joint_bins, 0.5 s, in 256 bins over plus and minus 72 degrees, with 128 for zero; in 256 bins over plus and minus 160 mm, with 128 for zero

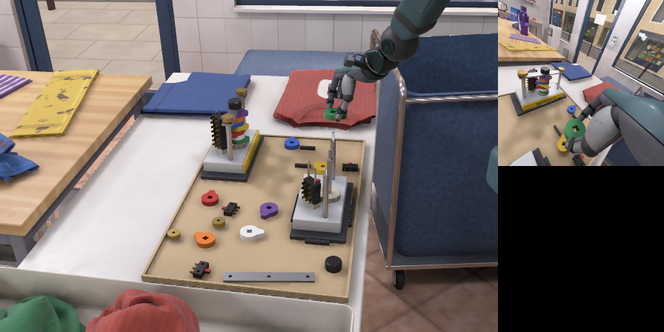R joints 78 21 130 -13 34, 191 -487 184, 36 -10 -93, -26 -97 0, 23, tips 15 19 125, 15 69 126, 6 44 64. Torso joints 695. Base. Camera 932 547 805, -38 -77 -52, -88 48 -5

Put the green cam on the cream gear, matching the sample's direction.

107 115 148 121 128 21 128 129 128 128 127 128 128 129 127 128 128 128 128
